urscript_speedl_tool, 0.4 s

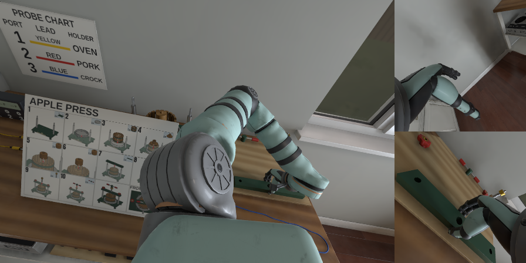R 364 520 374, 0 100 0, 9 0 100, 33, tips 13 17 104, 18 62 105, 3 62 106. L -353 272 -453, 0 100 0, 100 0 -9, 81, tips 13 10 103, 18 -89 104, 3 -89 105. Base. Head -85 38. Camera 1344, 10 62 78, 99 -16 0

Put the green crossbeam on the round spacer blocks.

speedl(in_tool([0.099, 0.037, -0.155, 0.00, 0.00, 0.00]), a=5) # right
rq_move(197) # right
set_thumb([0.000, 0.000, 0.000]) # right
set_index([0.000, 0.000, 0.000]) # right
set_middle([0.000, 0.000, 0.000]) # right
speedl(in_tool([0.001, 0.001, -0.001, 0.00, 0.00, 0.00]), a=5) # left
rq_move(0) # left
set_thumb([0.000, 0.000, 0.000]) # left
set_index([0.000, 0.000, 0.000]) # left
set_middle([0.000, 0.000, 0.000]) # left
set_base([0.000, 0.000, 0.000])
set_head([0.00, 0.00])
